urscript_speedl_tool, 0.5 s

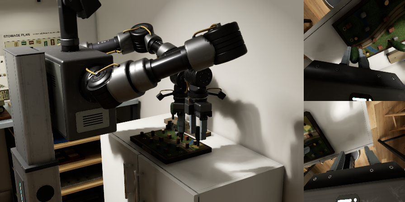R 148 511 1343, 0 100 0, 39 0 -92, 60. L 105 561 1537, 0 100 0, 25 0 97, 22. Base. Camera 1481, -1 28 96, 100 3 0

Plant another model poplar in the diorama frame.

speedl(in_tool([0.000, 0.000, 0.000, 0.00, 0.00, 0.00]), a=5) # right
rq_move(116) # right
speedl(in_tool([0.001, -0.015, 0.039, 0.00, 0.00, 0.00]), a=5) # left
rq_move(255) # left
set_base([0.000, 0.000, 0.000])
